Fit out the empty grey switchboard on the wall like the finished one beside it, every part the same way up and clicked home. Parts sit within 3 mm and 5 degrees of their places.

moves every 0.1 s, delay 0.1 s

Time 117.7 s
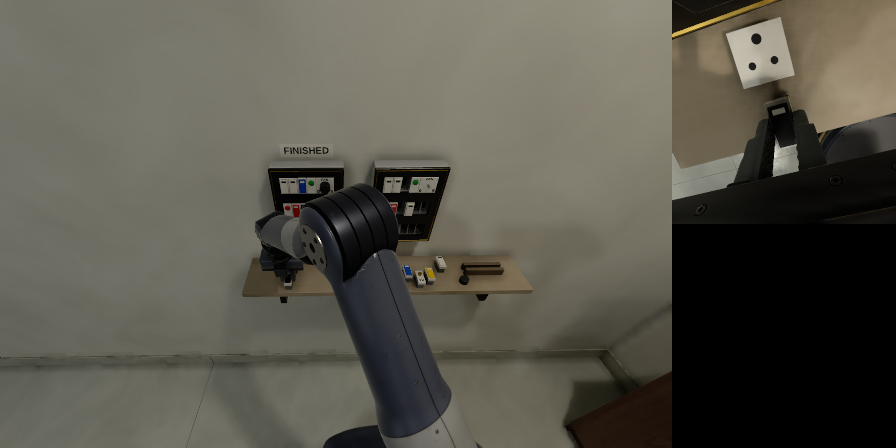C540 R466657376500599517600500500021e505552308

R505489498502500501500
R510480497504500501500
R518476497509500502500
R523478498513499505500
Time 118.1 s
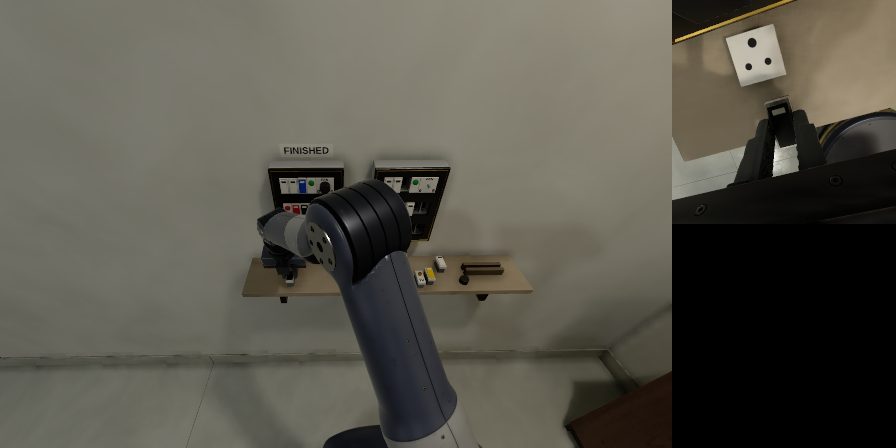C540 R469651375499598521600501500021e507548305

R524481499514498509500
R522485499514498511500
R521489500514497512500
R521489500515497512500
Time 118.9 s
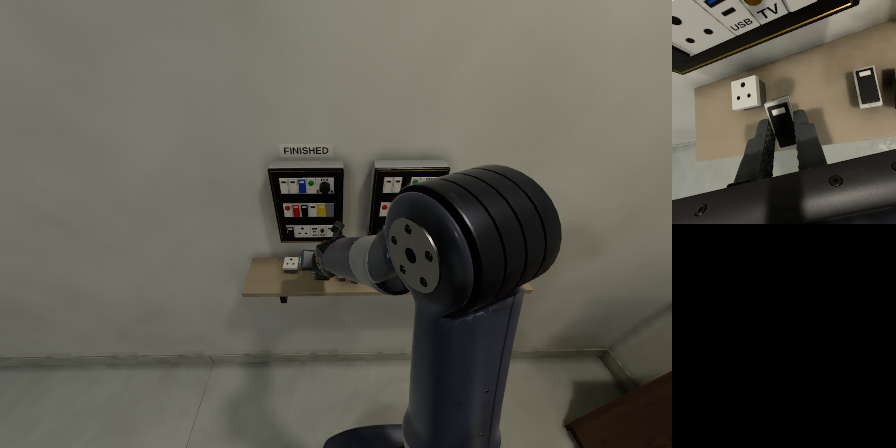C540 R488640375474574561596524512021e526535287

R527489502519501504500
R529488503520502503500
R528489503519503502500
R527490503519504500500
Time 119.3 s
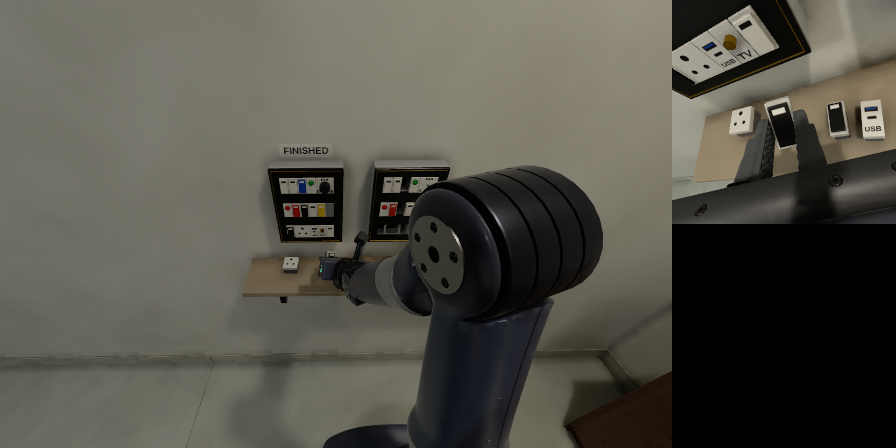C540 R500635376472552580595525517021e530533285

R527490503519504499500
R528490503519504498500
R527490503519505498500
R526491503519506497500
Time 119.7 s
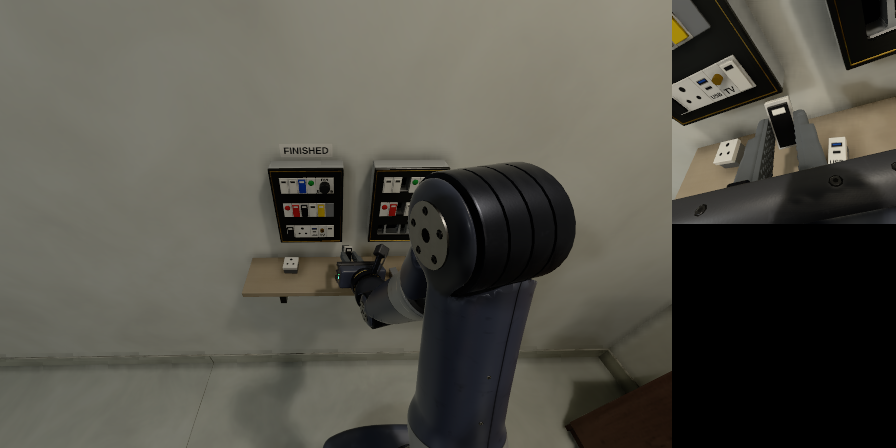C540 R512631377478529593597518517021e531535291

R524492504518507495500
R522492504516509494500
R520492504516510494500
R520493504516509494500
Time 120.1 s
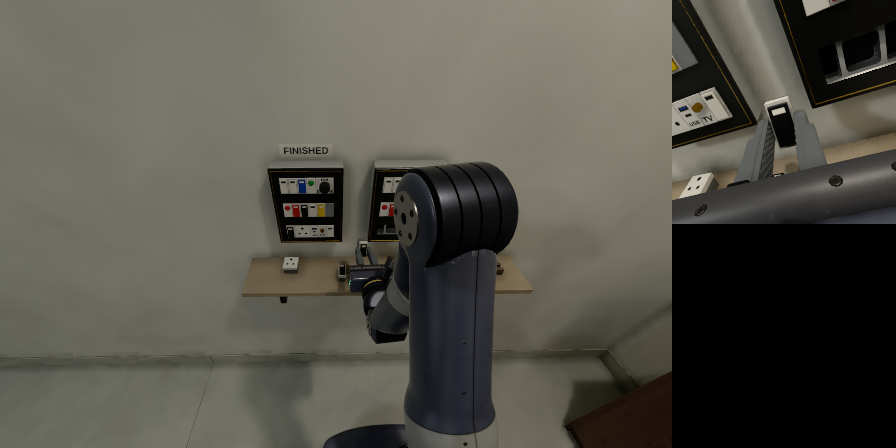C540 R522628379491506599599507509021e530541303

R524492506516507496500
R527491509514504498500
R524492511510502500500
R517494512506501500500
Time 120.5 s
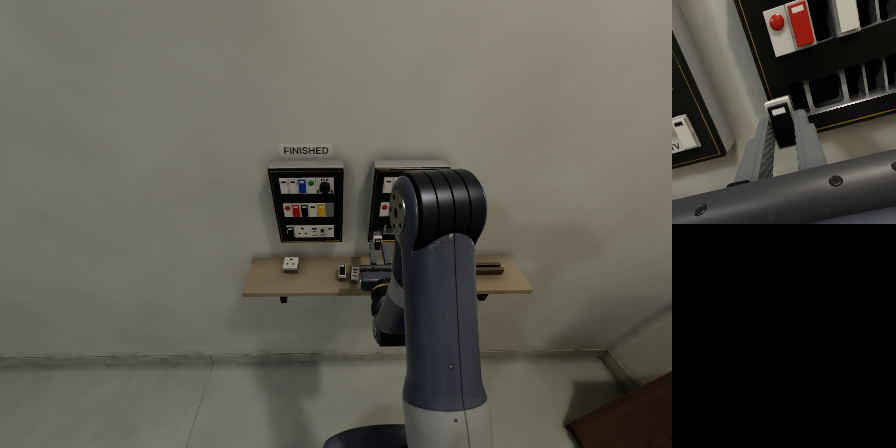C540 R532625382499485599600500501021e532549315

R509497508502500500500
hold
hold
hold
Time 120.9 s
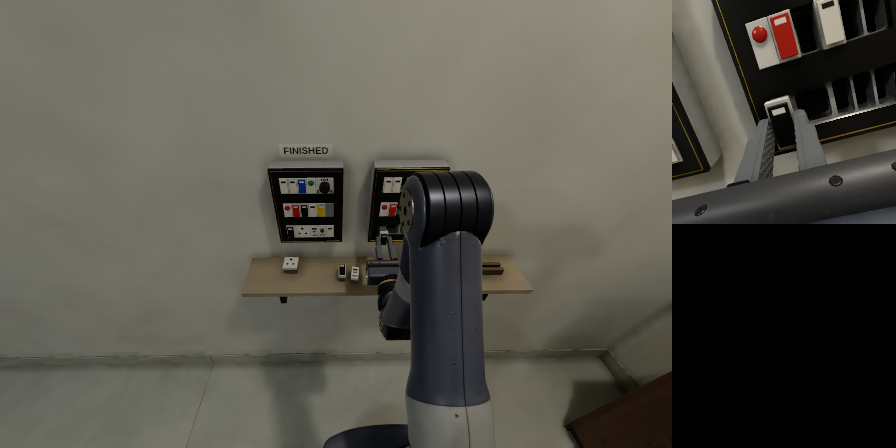C540 R535624385500482598600500500021e536551318

hold
hold
R499500499
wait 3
R501500501
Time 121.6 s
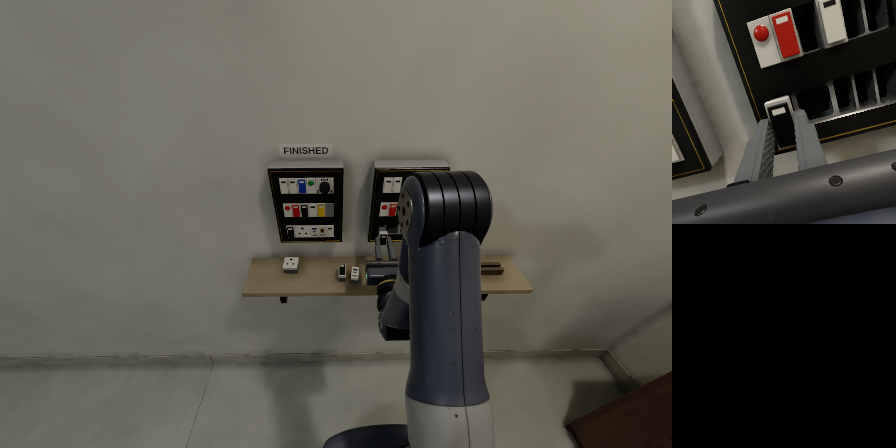C540 R535624385500482598600500500021e535551318

R501500503
R501500506
R501500509
R501500511
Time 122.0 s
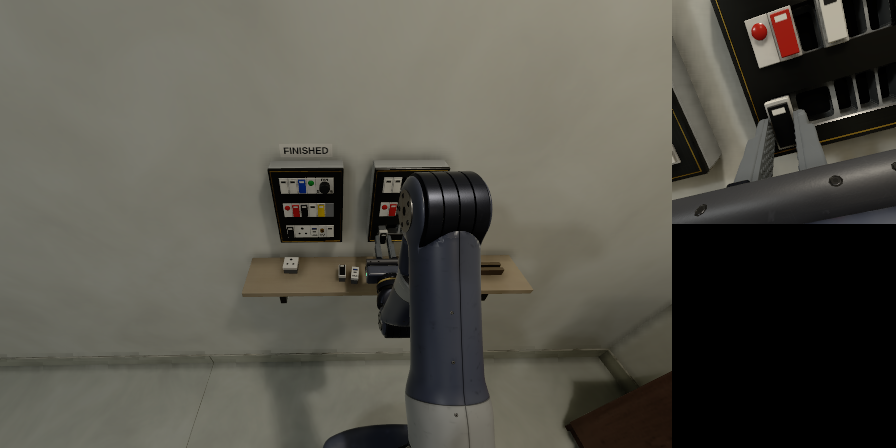C540 R535624387500482598600500500021e536551318

R500499511
R500499511
R501499511
R501499509
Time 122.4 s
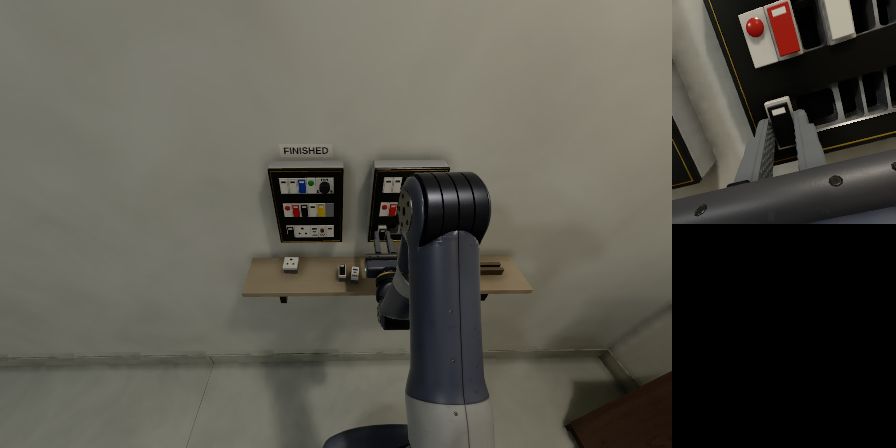C540 R535624391500482598600500500021e536552319

hold
hold
R501500503500500501510
R501500503500500501507
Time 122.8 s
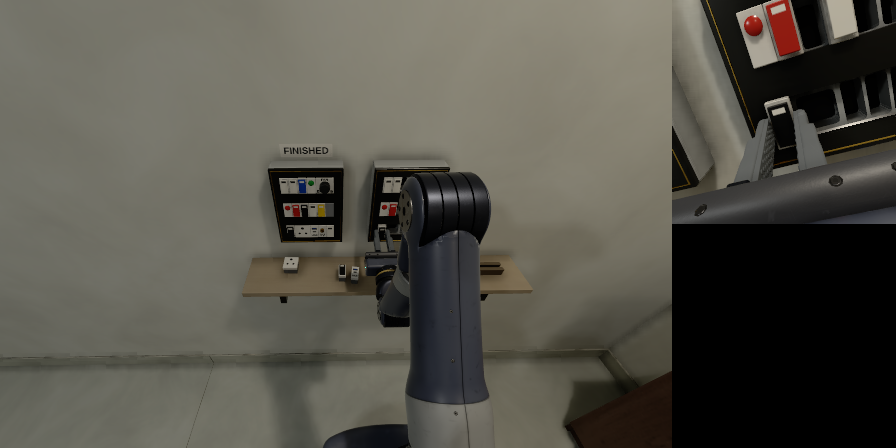C540 R535624393499482598600500501021e536552319

hold
R500499500
R500498495496501500500
R500498485488500499500
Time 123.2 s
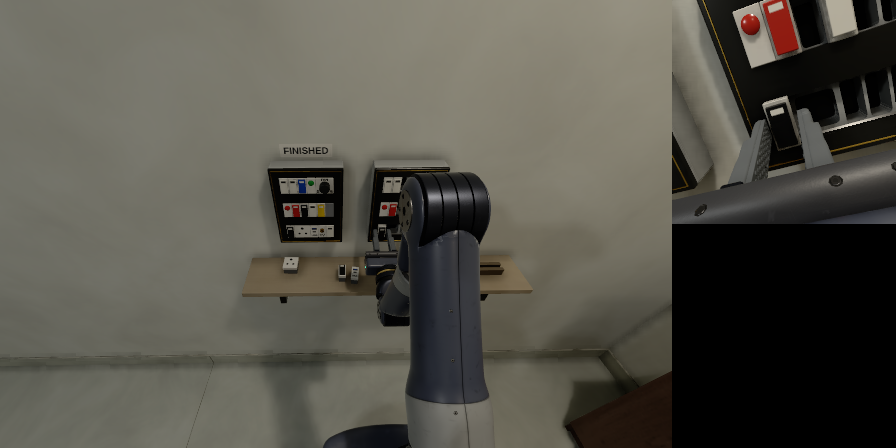C540 R535625393500483599600501501028e536552319

R500498482487500499500
R501499489493500500500
hold
hold
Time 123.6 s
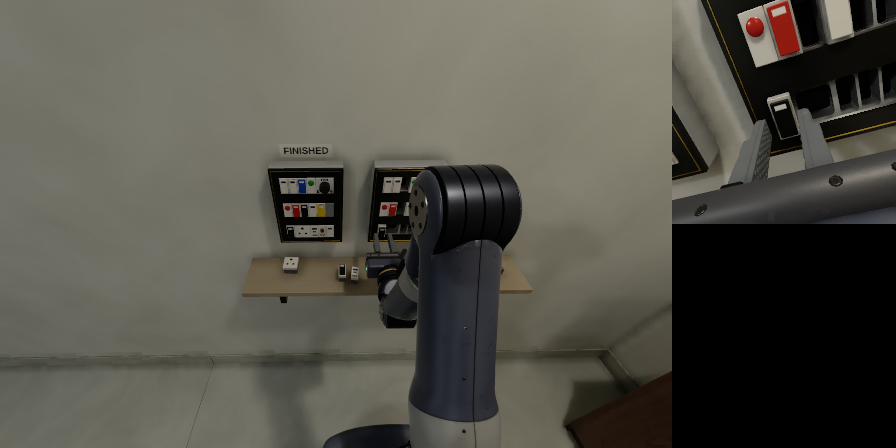C540 R535624388500496600600500500028e536544309

R500499500500500500472
hold
hold
R501499499
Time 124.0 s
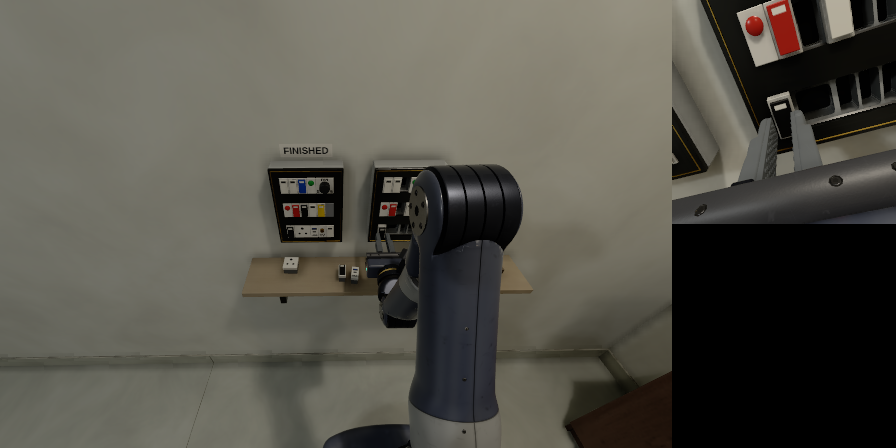C540 R535624388500497600600500500012e536544309

hold
hold
R500500502
R500500507
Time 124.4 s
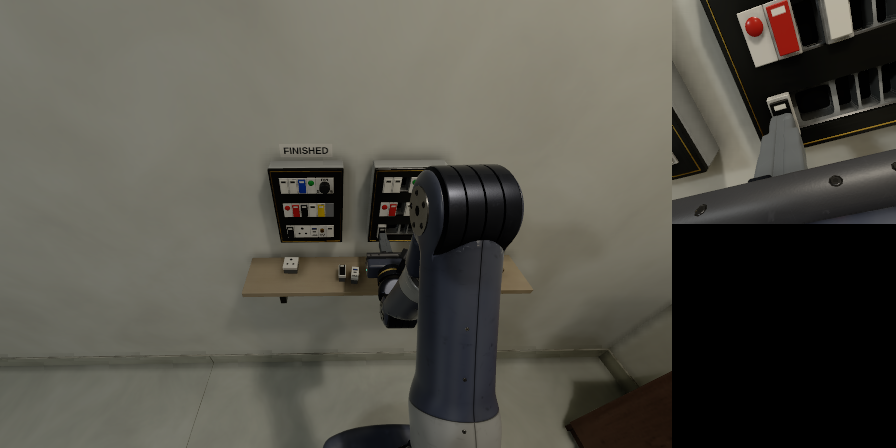C540 R535624388500497600600500500000e536544309

R501499509
R501499509
R501499508
R500499511
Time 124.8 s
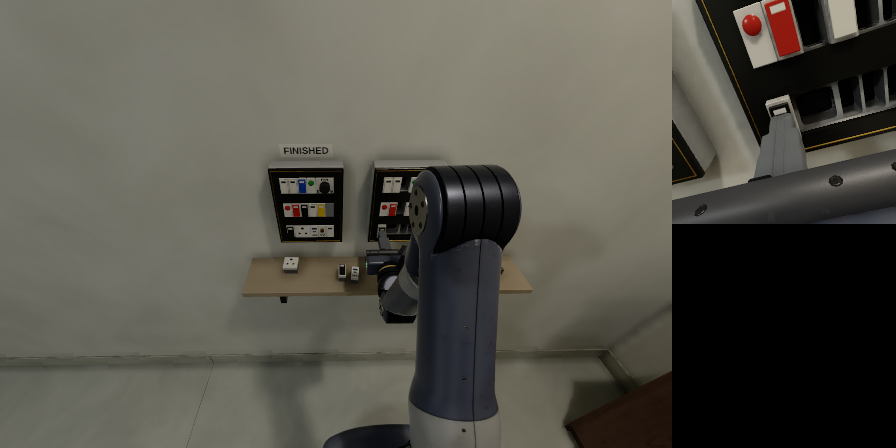C540 R535624391499497600600500501000e536545310

R500499513
R501499515
R501499513
hold
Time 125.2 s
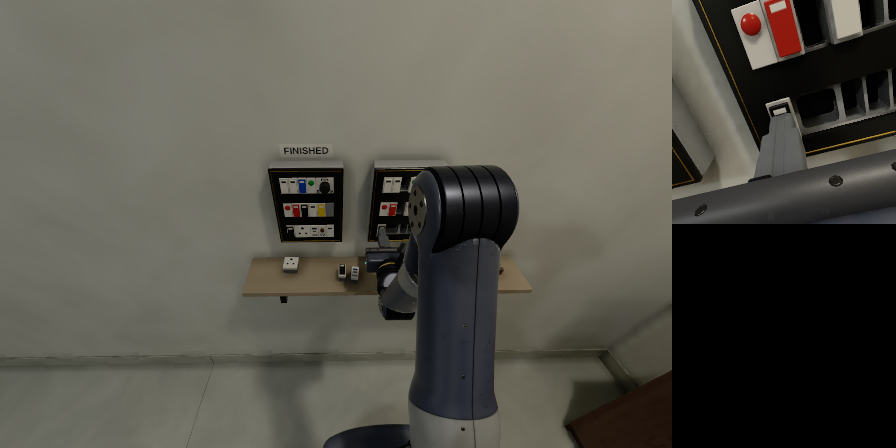C540 R535624393499497600600500501000e536545311

hold
R501499501
R502500491500501500531
R508502480497501500500
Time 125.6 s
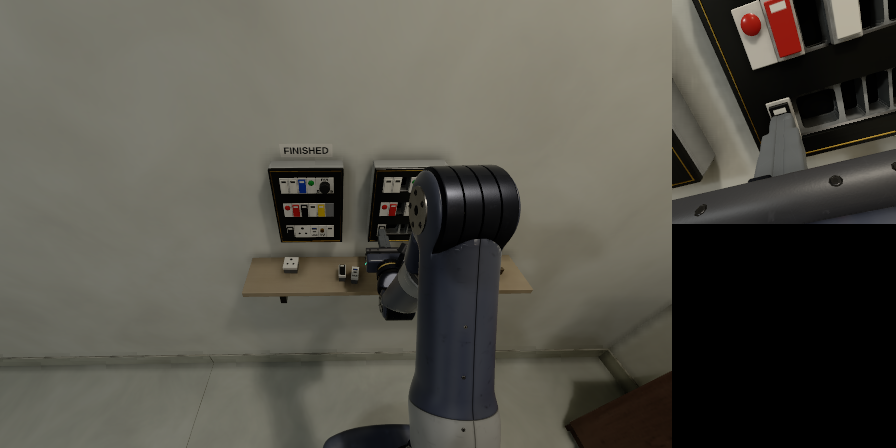C540 R535624392500497600600500500000e536545310

R516505476493501499500
R521507483488503498500
R522508491485505497500
R522508495484506495500
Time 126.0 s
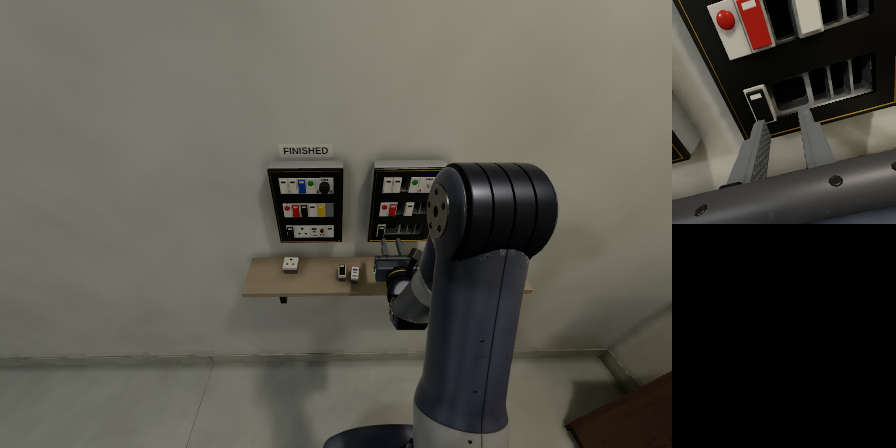C540 R542627384503510599600498497031e539541303

R522508497483506494500
R523509499482505496500
R525509501482505497500
R526510502481504498500
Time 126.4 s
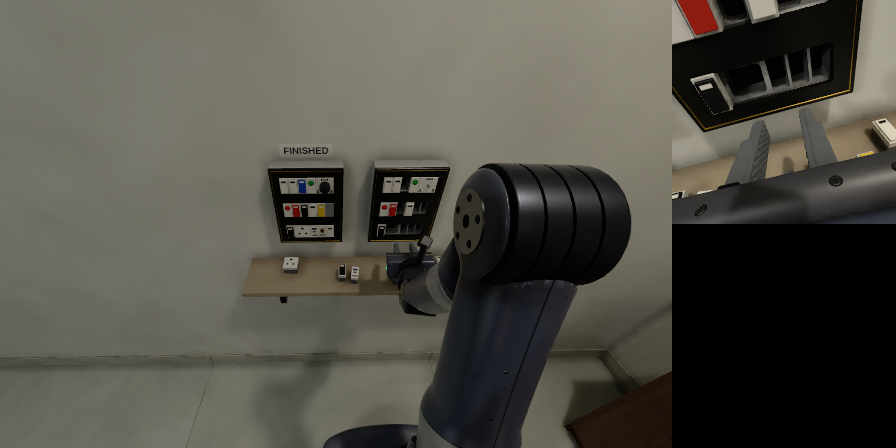C540 R552630383512535593599490491031e541535292

R525510502481503499500
R526511502481503500500
R524510503482502501500
R520509503484501501500
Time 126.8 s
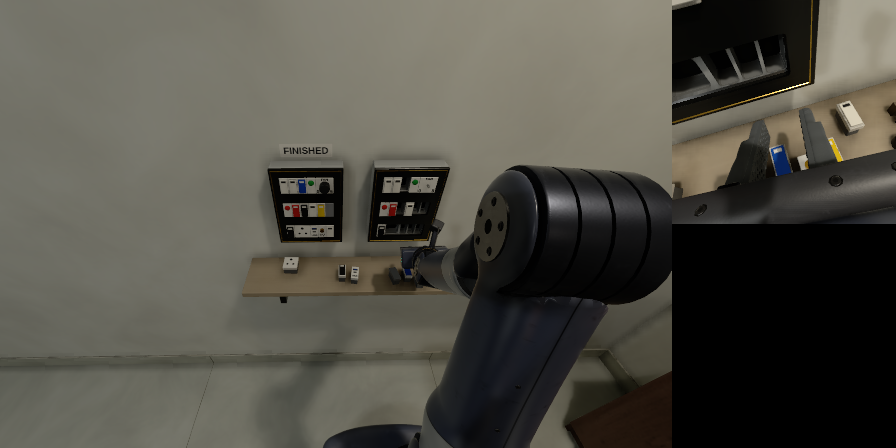C540 R562635385516558579599487490031e544534287

R518508502488501501500
R515507501489500502500
R516507502488500503500
R520509503485499504500
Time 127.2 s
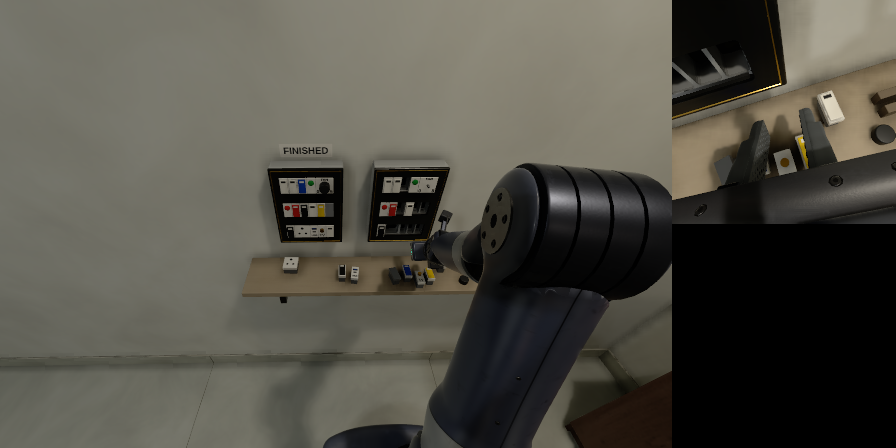C540 R569638386514573567599488492031e546535289

R522511504484498505500
R520511505484497508500
R519512505484497508500
R520514506485498506500
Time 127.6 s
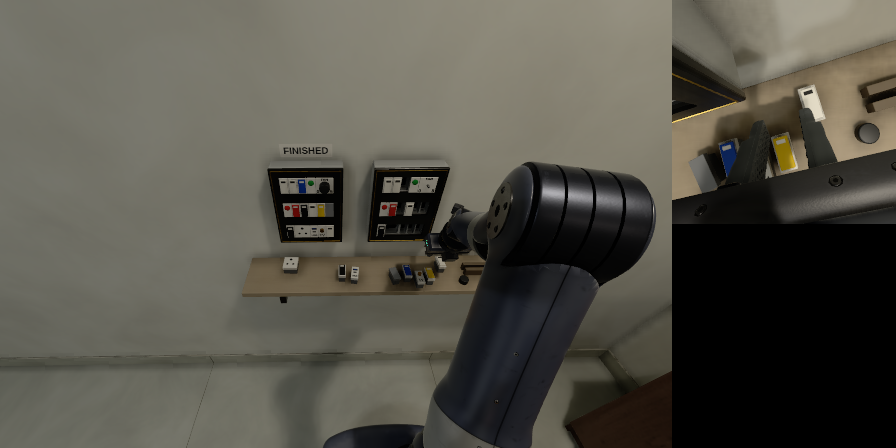C540 R578643388505587548600496498031e552538296

R519516507488499503500
R514516507493500501500
R508513506497500500500
R504506503499500500500
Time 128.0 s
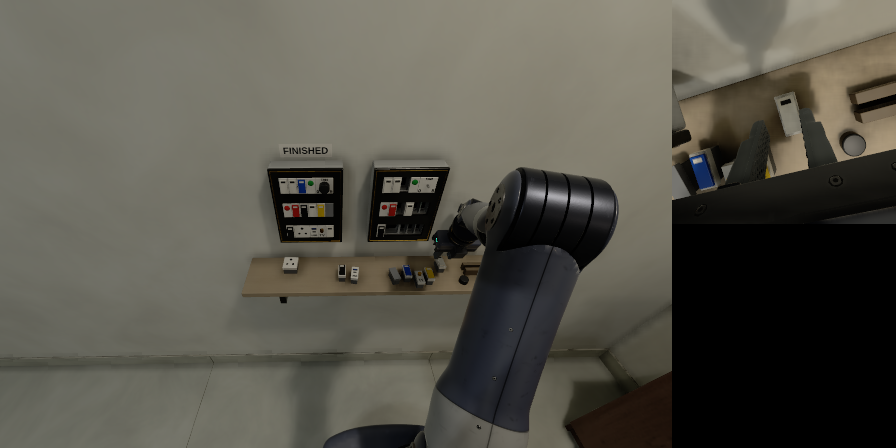C540 R585649391500594535600500500031e558545306

R501501500
hold
hold
R500504500
R500509500500499500500
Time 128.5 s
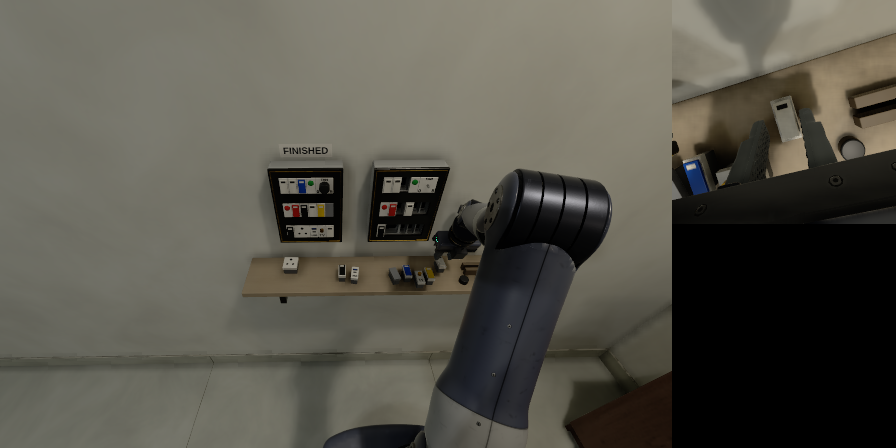C540 R585650392500594534600500500031e559546308

R500512500
R500511499
R500508499
R500504499
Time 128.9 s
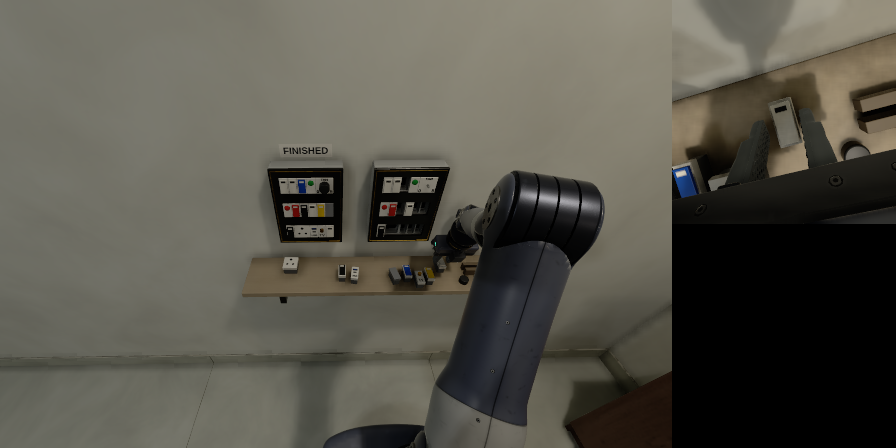C540 R585655392500594534600500501031e560548310

hold
hold
R500499499500500500484
hold
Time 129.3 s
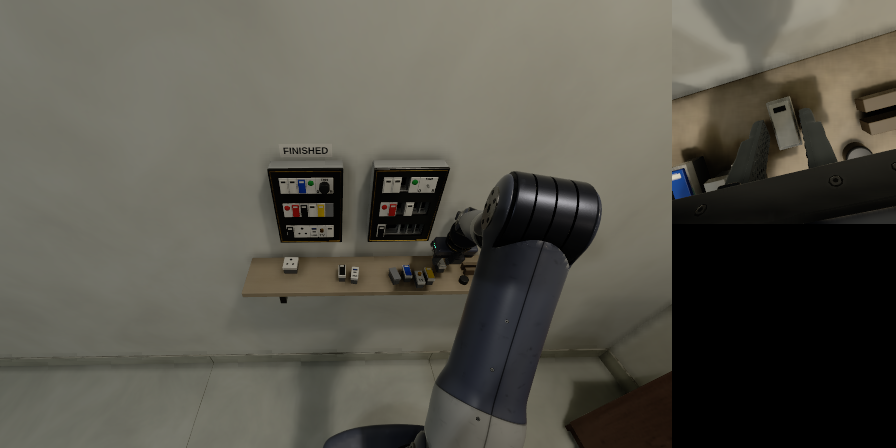C540 R586656392500594534600500501031e560549311

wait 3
R500500500500500500492
hold
hold
R499493494503500500500
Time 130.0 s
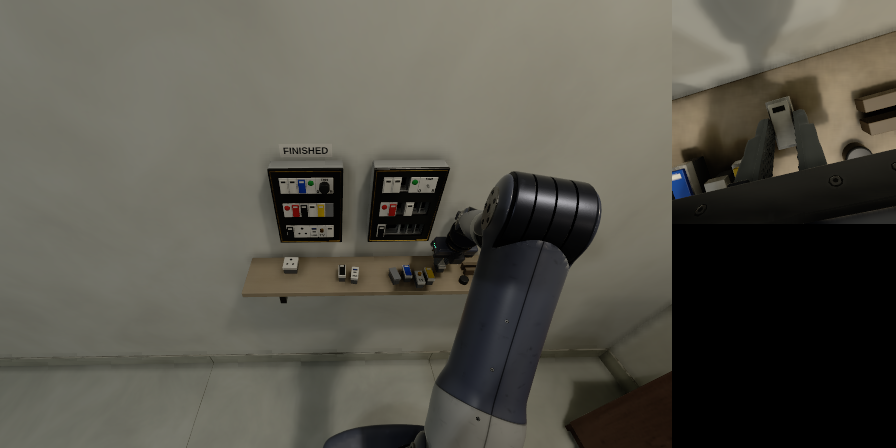C540 R586656392500594534600500501021e560549311

R498486489506500499500
R497483488510501497500
R496485491513502495500
R496488492513503491500
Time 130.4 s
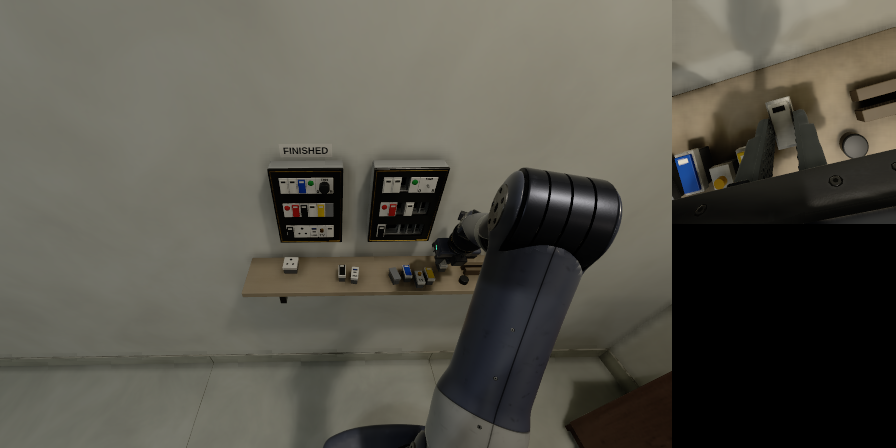C540 R585652389502591542600498500021e558544305

R496489493513504488500
R496489493514503488500
R495488493515502490500
R494487494517501492500
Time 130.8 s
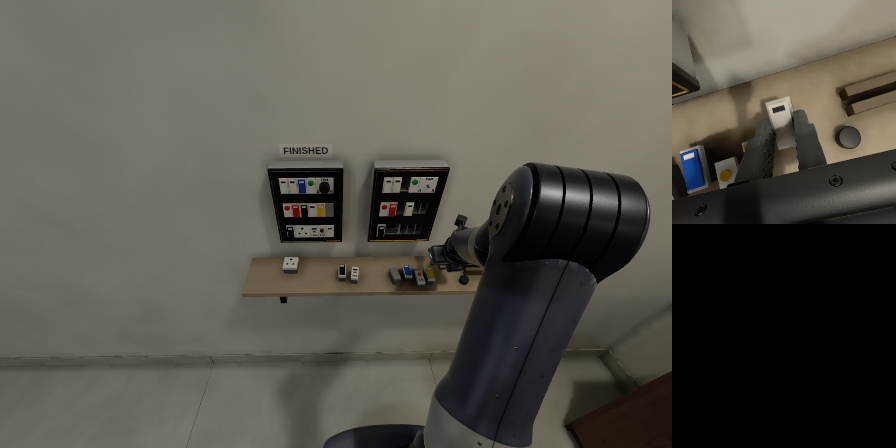C540 R583647386517579559598483493021e553539297

R492487495518500494500
R490488495518499496500
R490487495518498497500
R491487495519498497500
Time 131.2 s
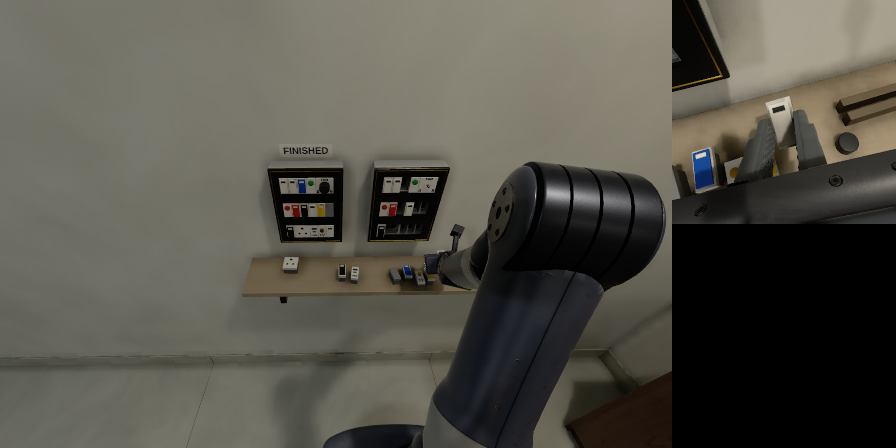C540 R580642383525560576596476487021e550537294

R490487495519497498500
R490488496519497500500
R490488496519496501500
R490488497519496502500
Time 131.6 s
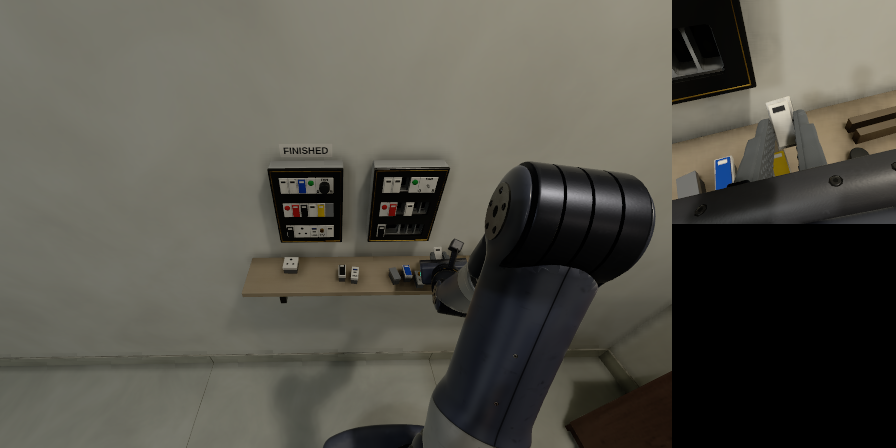C540 R576637381524536590596477484021e551538297

R490488498519496503500
R490489499518495504500
R490490499517494505500
R491491499517493506500
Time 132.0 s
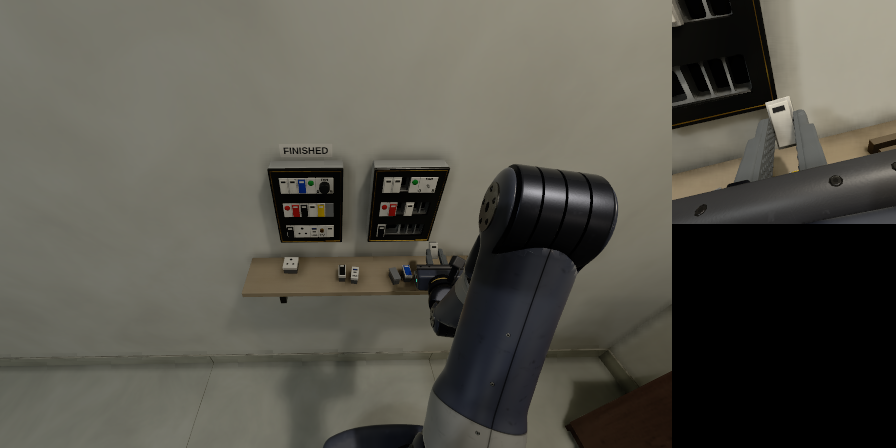C540 R571632380517511598598485485021e555543305

R493491500516492506500
R494492500516492506500
R493492501517492505500
R492492502516494503500
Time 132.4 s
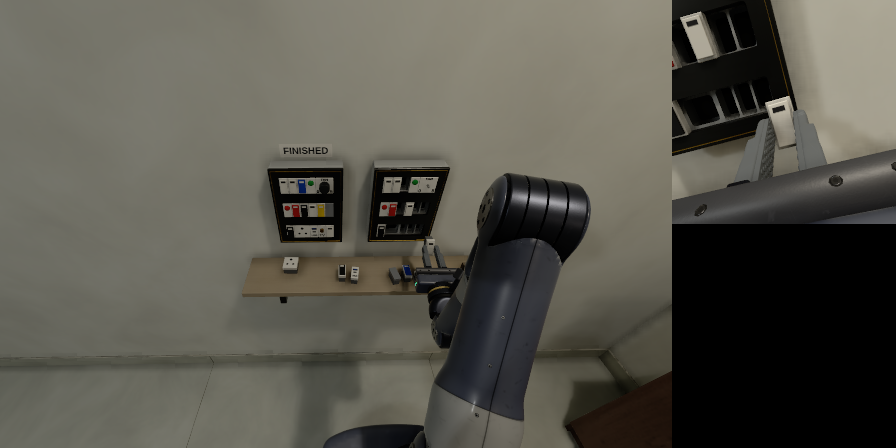C540 R568629380506488599600497494021e561552315

R491491503514496502500
R491492507511498501500
R493493511507500501500
R496496508503500500500
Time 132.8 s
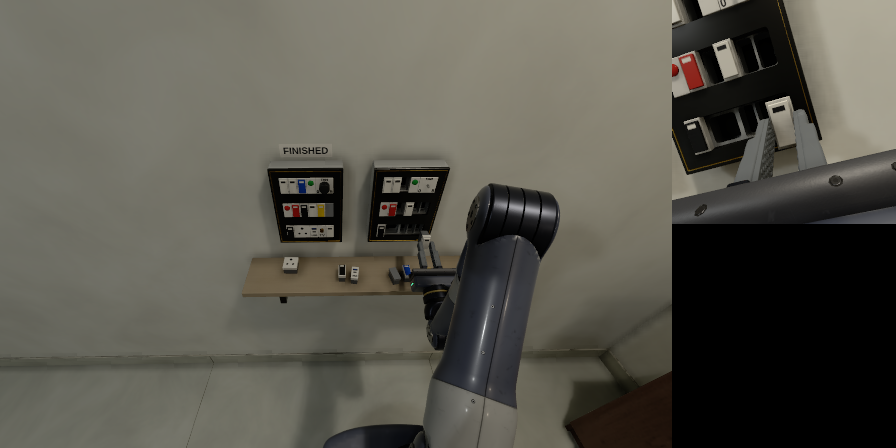C540 R564625382500468595600500500021e562560323

hold
hold
hold
R501499500501500500500
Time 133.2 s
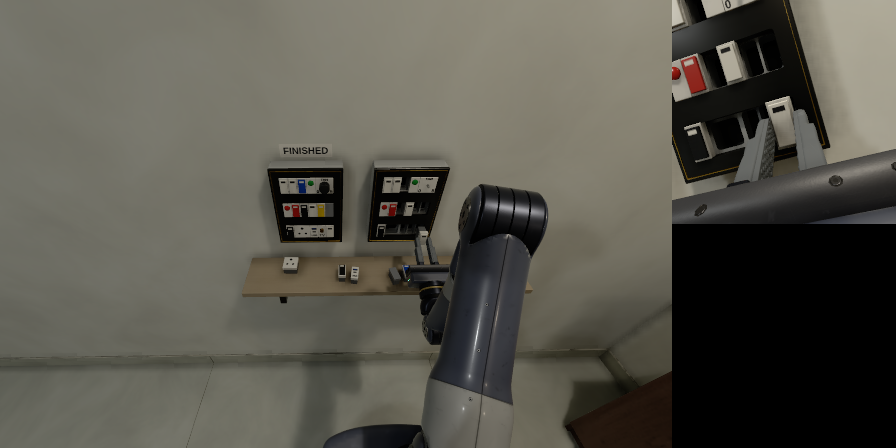C540 R563625384500466594600500500021e561561324

R502499502501501500500
R501499506
R500500509
R500500511
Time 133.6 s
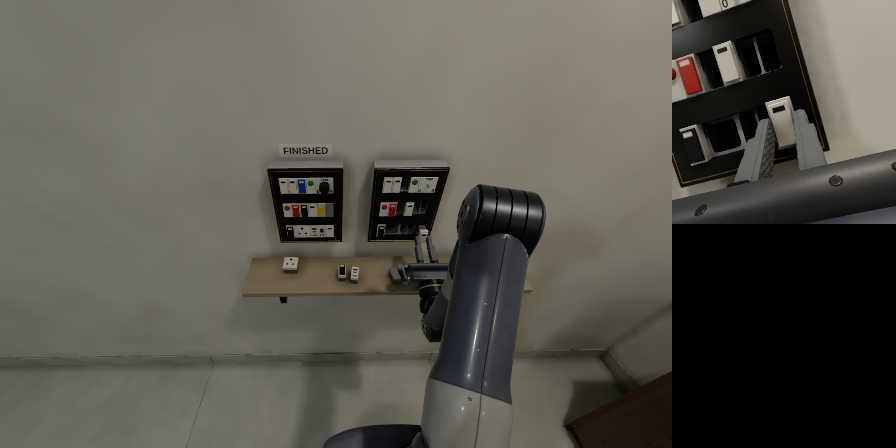C540 R563624386500465594600500500021e561561324

R501500512
R500499511
R501499511
R501499508
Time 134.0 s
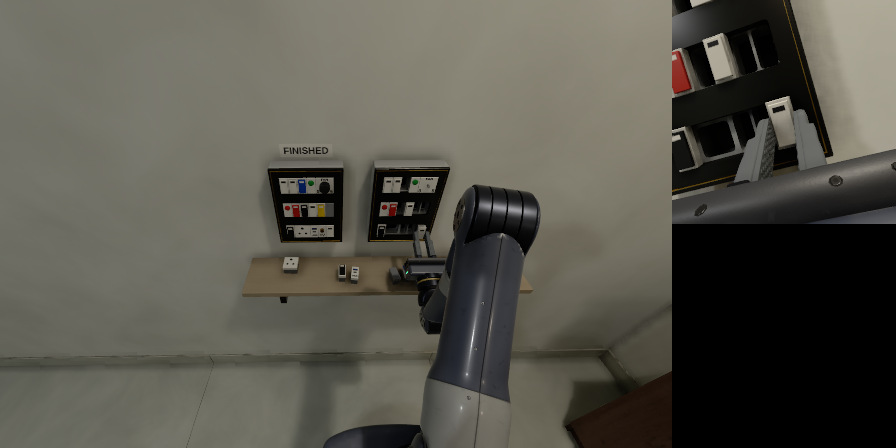C540 R563624391500465594600500500021e560562325

hold
hold
R501499502500500500510
R501499502500500500507
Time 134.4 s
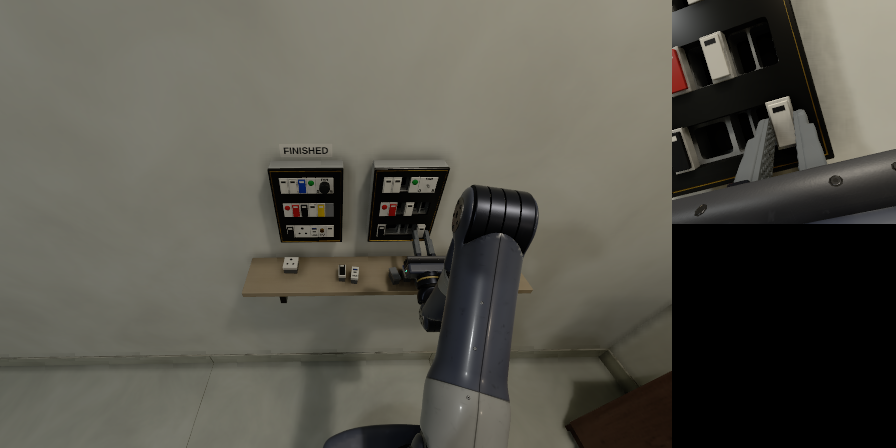C540 R563624392500465594600500500021e559562326

hold
hold
R500498495496500500500
R500494485488500500500
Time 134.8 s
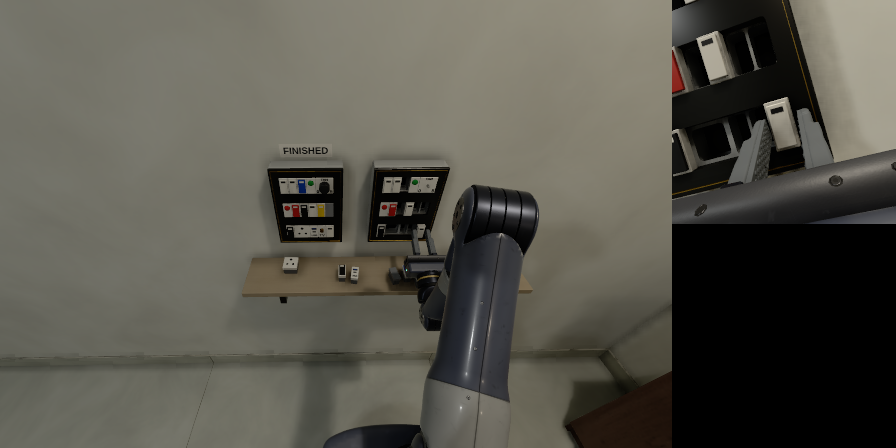C540 R564624392500466594600500500028e559562325

R500492482487500500472
R500496489493500500500
hold
R500500500
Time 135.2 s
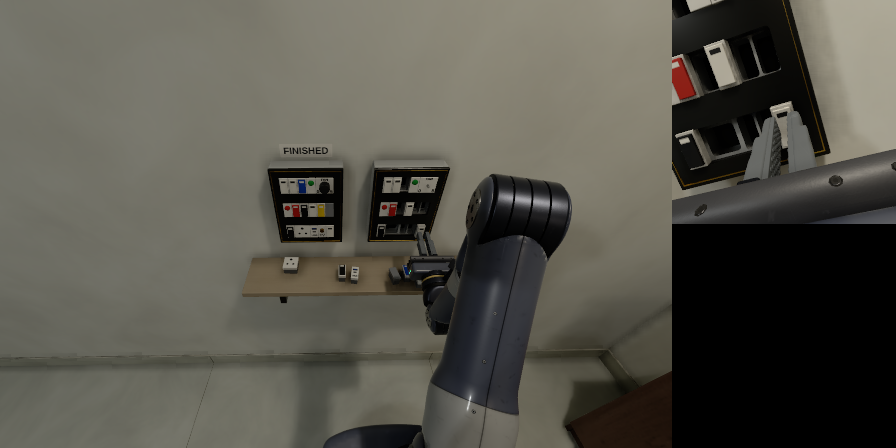C540 R564623388500479598600500500005e558552316

hold
hold
R500499502
R500499507
R500500509
